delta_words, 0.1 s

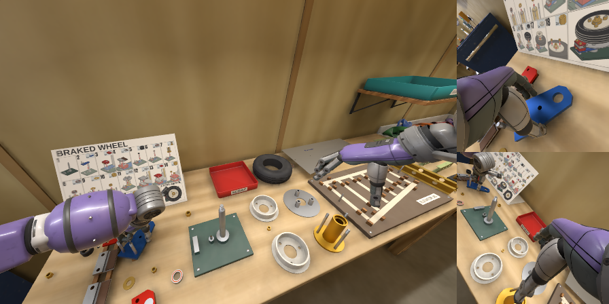R 274 266 258, 0 100 0, -69 0 72, 96, tips 15 -12 123, 21 106 124, 4 106 125, -13 107 122. L -311 529 278, 1 100 -8, 99 -2 -10, 59, tips 15 -9 124, 24 -80 126, 7 -85 125, -10 -40 66. Base. Head 1 33. Camera 1372, 0 54 84, 100 0 0

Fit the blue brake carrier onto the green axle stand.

R right 0t500500500i500500500m500500500r500500500 L up 8 tipaway 0 close 22t501482499i499505499m500508499r500500497 E501499
